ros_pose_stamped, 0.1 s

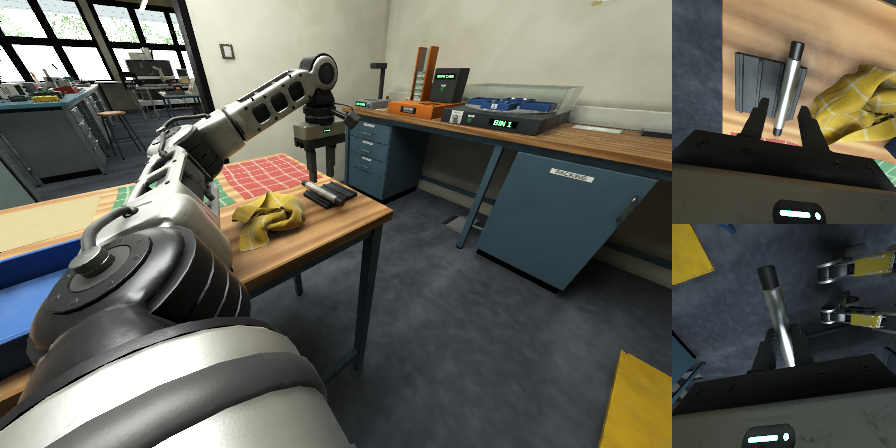R 397 -116 967, 0 0 -100, -100 0 0, 21. L 371 523 921, 0 0 -100, -100 -9 0, 42. Base. Head 54 34. Camera 92 72 1133, 48 67 -56, 81 -58 0
right_pose: {position: {x: 0.3974, y: -0.1158, z: 0.9668}, orientation: {x: 0.706, y: -0.709, z: 0.001, w: 0.002}}
right_gripper: {position: 0.0205}
left_pose: {position: {x: 0.3711, y: 0.5227, z: 0.9211}, orientation: {x: 0.737, y: -0.676, z: -0.001, w: 0.001}}
left_gripper: {position: 0.0416}
base: {forward: 0.0000, left: 0.0000, turn_left: 0.000}
head: {pan: 0.950, tilt: 0.600}

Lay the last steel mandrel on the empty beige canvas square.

right_pose: {position: {x: 0.3972, y: -0.1158, z: 0.9681}, orientation: {x: 0.706, y: -0.709, z: 0.001, w: 0.001}}
right_gripper: {position: 0.0106}
left_pose: {position: {x: 0.3689, y: 0.5229, z: 0.9124}, orientation: {x: 0.742, y: -0.670, z: -0.001, w: 0.001}}
